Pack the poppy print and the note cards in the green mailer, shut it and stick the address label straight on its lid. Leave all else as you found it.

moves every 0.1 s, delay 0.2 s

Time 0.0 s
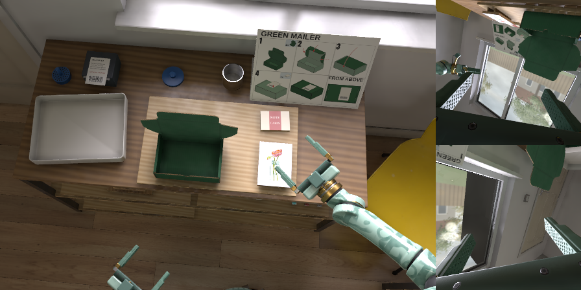C571 R558786344436508576433543439110e635751251 L459825275563507578422504563110e449791170

hold
B501501499
B505505496
B511509492
R498500501 B516514488
B520518484
B525521481
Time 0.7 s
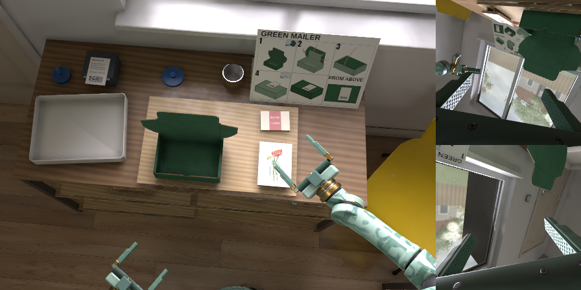C571 R558786346437507577432543440110e633751251 L457824277564507577423504564110e446791172

B529524479
B531527476
B533529474
B535530473
B535530474
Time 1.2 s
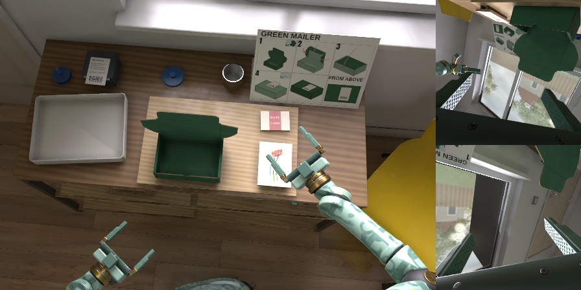C571 R552786354444508583427543447110e618751253 L446825295570507571429504570110e425791192

B535530474
B534529474
B532527476
B529524478
B525521481
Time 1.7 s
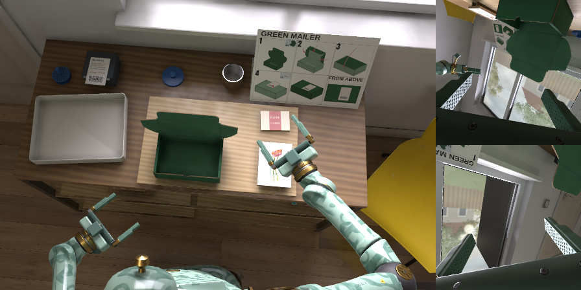C571 R547786364452508588422543454110e603751257 L435825316577507563436504577110e404791215

L501499499 B520518484
B516515488
B512510491
B506505495
hold
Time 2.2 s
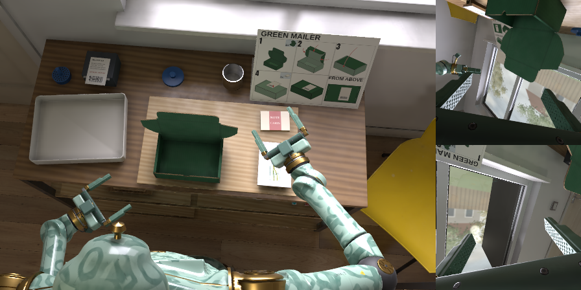C571 R544786369457508590420543458110e596751259 L431825327580507559441504580110e395791227

hold
hold
hold
hold
hold
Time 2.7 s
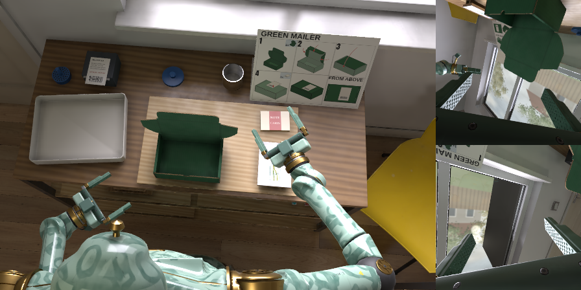C571 R545786370458508590420543459110e595751260 L430825328581507559441504581110e393791229

hold
R502500496505502499488 L502493504502503503487
R504501491510504497477 L505485510505506506475
R507503483516507494500 L509473517509511511500
R512503476521511492488 L513464521513515515487
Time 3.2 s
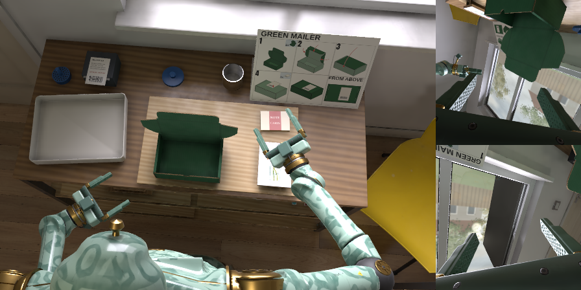C571 R546786368460502592420547464087e594754258 L431822330583509555444498583085e391791231

R515504470523518489500 L517456524517519519500e476499540
R516504468521524487488 L520453525520521522488e477496550
R516503472514529486500 L521454523521522524500e478491557
R515501479507532485489 L520458520522522524487
R513499486500534484500 L519463517522523523500
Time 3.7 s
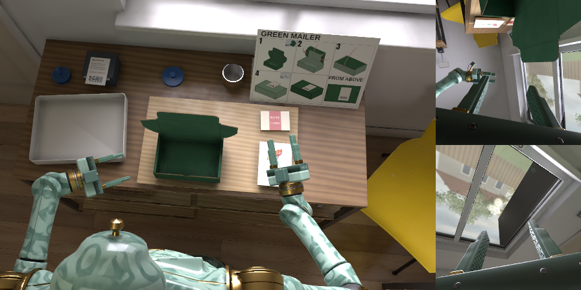C571 R553788353491474596429569512063e582769241 L441799343591529530484456589060e379789254

R509497491494533485488 L518467515521523523488
R504491494488531484500 L516471513520524523500
R499485496484528483500 L514474511519524523500e503471557
R496482496481523482500 L512478510518523524500e508469552
R496483495479517481500 L511481510517521525500e511466548
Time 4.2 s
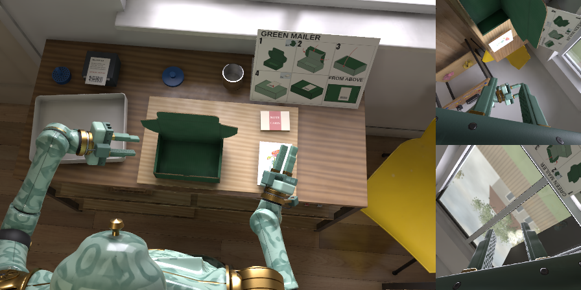C571 R557784349539482590469590531040e545789228 L450782351579560509544433560035e375777287

R502492494479504481500 L509484510516519527500e512464544
R511504493481489482500 L507487509516518529500e515463540
R513507492487475490500 L504491508517517531500e516464534
R508502490494468499500 L502493508518516531500e518467528
R498497481498469503500 L498495508517513529500e516473521
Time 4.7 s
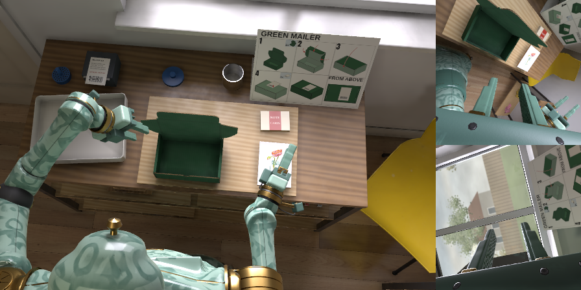C571 R559782346532499595499600502040e551785222 L454774356541591510589458517035e382757309

R491495472500475503500 L495497507516511525500e514479515
R492498471501485499500 L494497505512509519500e510485510
R498501476501495496500 L496497503508506513500
R501502487501500496500 L499499502505503507500
R501501496
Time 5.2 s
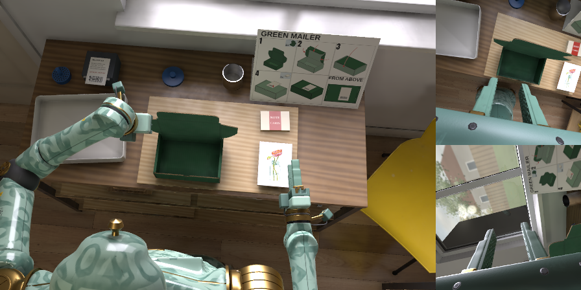C571 R558781333496500600498600500040e557774206 L452772360504596529600498493035e388747317

L500500500
hold
hold
hold
R500500500
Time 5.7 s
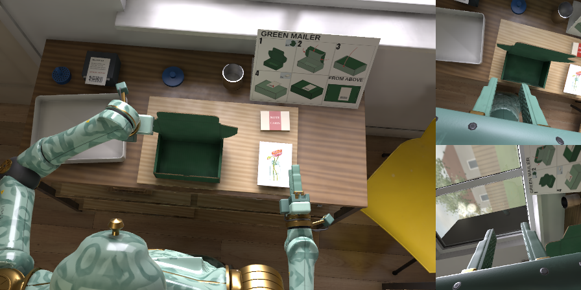C571 R558781332497500600500600500040e554775205 L452772360503595531600500492035e389747317

R500503500e503502500 L500503499e498497502
R500506500e501506500 L500507499e495495505
R500510500e499511500 L500511500e494497505
R499514500e497516500 L500514500e494501505
R500518500e496520500 L499518500e495506505
R500521500e493523501 L499521500499500500500e495510505
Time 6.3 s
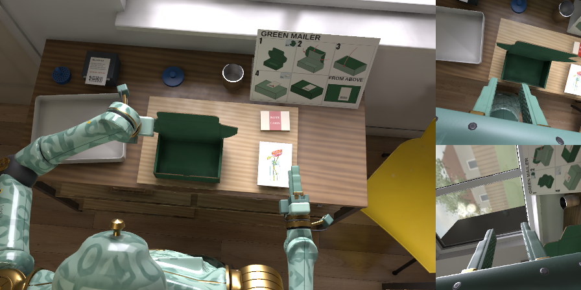C571 R558784332497500600500600500040e553777205 L453775360502595531600500492035e387746319

R500524500e488526502 L500524500e496512504
R500526500e484527502 L500526500e496514504
R500524500e487525502 L500525500e497515504
R500521499e492522501 L500521500e497514504
R500520500e495521501 L500519499e498514504
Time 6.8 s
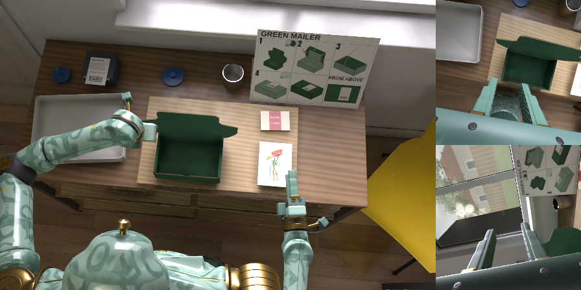C571 R558796332497500600500600500040e548790206 L452787360502595530600500493035e384751321

R500521500e494521501 L500520499e498515504
R500520500499500500500e495520501 L500520500e498515504
R500519500e496519500 L499519500e498514505
R500519500e494520501 L499519500e498515505
R500519499e494520501 L500520500e498516505
